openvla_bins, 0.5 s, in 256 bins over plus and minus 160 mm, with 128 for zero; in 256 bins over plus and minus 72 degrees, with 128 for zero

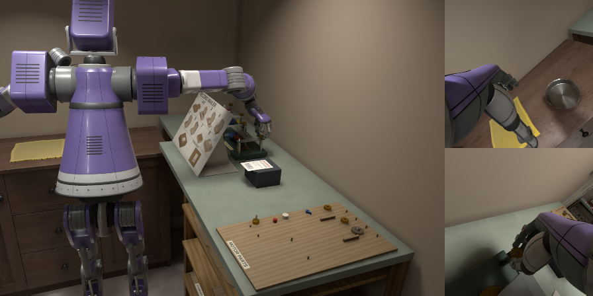R 185 -61 1727, -5 92 40, 78 28 -55, 19, tips 15 31 124, 24 64 125, 6 65 124, -10 42 57. L -691 -237 1697, -4 92 39, 18 40 -90, 96, tips 15 12 123, 21 -106 124, 4 -106 125, -13 -107 122. Base. Camera 725, 4 -92 -39

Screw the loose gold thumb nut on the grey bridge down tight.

128 128 128 129 110 120 58 126 116 131 129 134 130 128 133 130 128 128 129 128 128 128 128 128 128 255 128 128 128 128 128 128 128 128 128 128 128 128 128 128 128
